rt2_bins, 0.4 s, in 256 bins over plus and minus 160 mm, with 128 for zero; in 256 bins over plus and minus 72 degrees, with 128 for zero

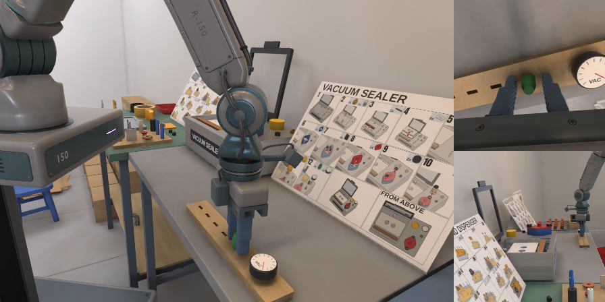R 537 -154 33, 1 0 -100, 43 -90 0, 32. Camera 559 -583 337, -10 94 -32, 99 12 3

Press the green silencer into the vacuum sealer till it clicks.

0 128 128 128 128 128 128 255
